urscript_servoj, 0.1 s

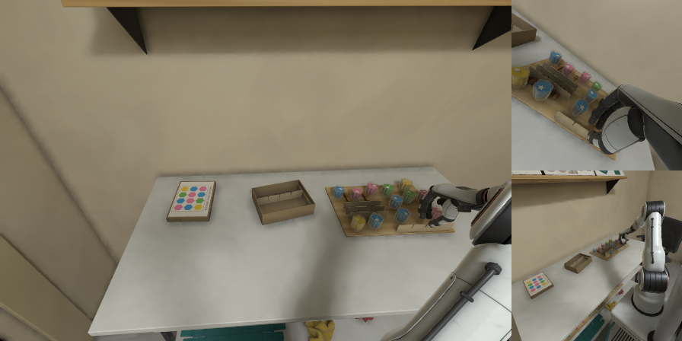R joints 57 33 85 33 56 -100, 541 -489 77, 7 0 -100, 100 0 7, 12, tips 21 50 176, 34 83 178, 9 83 178, -14 57 94, -30 56 85. Torso joints 418. Base. Camera 28 150 699, 80 -4 -60, -5 -100 0
servoj([0.9954, 0.5731, 1.4793, 0.5673, 0.9797, -1.7524])
rq_move(233)
set_thumb([0.021, 0.050, 0.176])
set_index([0.034, 0.083, 0.178])
set_middle([0.009, 0.083, 0.178])
set_ring([-0.014, 0.057, 0.094])
set_little([-0.030, 0.056, 0.085])
set_torso([0.418])
set_base([0.000, 0.000, 0.0000])

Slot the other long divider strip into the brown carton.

servoj([0.9854, 0.5726, 1.4849, 0.5625, 0.9567, -1.7186])
set_index([0.034, 0.082, 0.178])
set_little([-0.030, 0.056, 0.084])
set_base([0.000, 0.000, -0.0001])
